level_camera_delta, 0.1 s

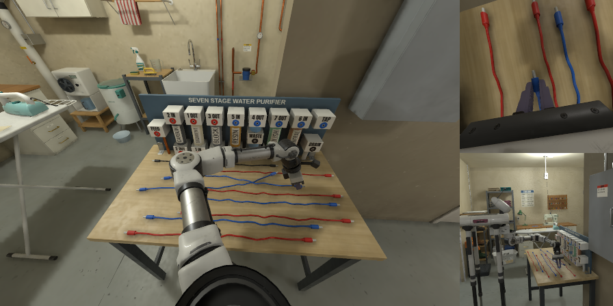R 306 560 433, 42 91 -3, -6 0 -100, 13. Base. Camera 592, 0 65 76, 100 0 0

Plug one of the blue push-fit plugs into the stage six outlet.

R498486502500482500487 B500500500
